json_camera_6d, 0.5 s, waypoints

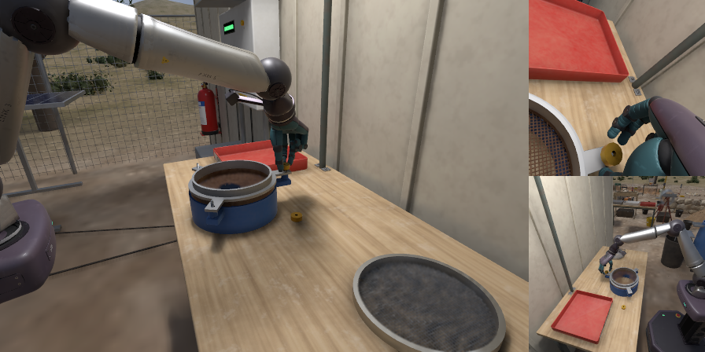R 49 -33 739, 3 93 37, 38 -36 86, 35, tips 15 22 124, 24 71 125, 7 72 125, -10 41 64, -22 39 58. Base. Camera 1162, -4 -92 -39
{"arm": {"position": [0.049, -0.033, 0.739], "rotation": [-0.926, -0.113, 0.361, 0.377, -0.356, 0.855], "gripper": 0.035, "thumb": [0.015, 0.022, 0.124], "index": [0.024, 0.071, 0.125], "middle": [0.007, 0.072, 0.125], "ring": [-0.010, 0.041, 0.064], "little": [-0.022, 0.039, 0.058]}, "base": [0.000, 0.000, 0.000]}

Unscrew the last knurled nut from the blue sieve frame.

{"arm": {"position": [0.049, -0.034, 0.738], "rotation": [-0.130, -0.376, 0.917, 0.991, -0.084, 0.107], "gripper": 0.034, "thumb": [0.015, 0.021, 0.124], "index": [0.023, 0.071, 0.125], "middle": [0.007, 0.072, 0.125], "ring": [-0.010, 0.040, 0.066], "little": [-0.022, 0.039, 0.059]}, "base": [0.000, 0.000, 0.000]}
